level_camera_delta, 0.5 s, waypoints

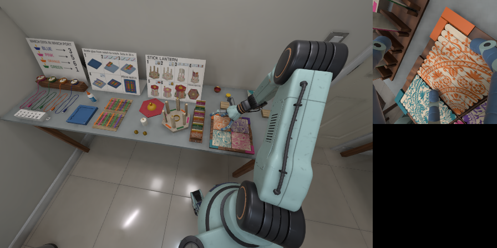R 221 677 473, -58 81 9, 80 58 -13, 117, tips 0 -73 146, 56 30 149, -56 30 148. Base. Camera 725, 0 84 55, 100 0 0

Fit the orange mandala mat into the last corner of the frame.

R500500500500501501515t500500500i506504500m488507497 B500500500
